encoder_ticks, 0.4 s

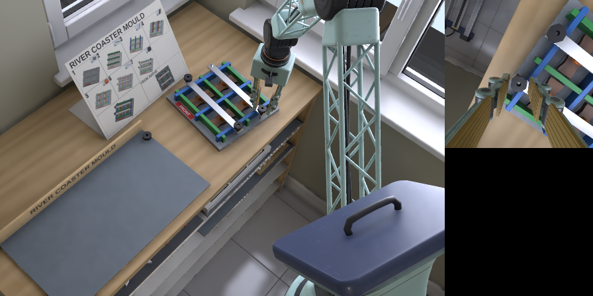R joints 39 40 110 0 30 -149, 595 -459 893, 0 0 -100, 94 34 0, 38. Torso joints 121. Camera 72 567 2289, 30 -47 -83, -76 -65 9
2492,2506,3297,2043,2390,357,38,121

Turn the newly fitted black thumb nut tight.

2492,2506,3297,2043,2390,362,23,121
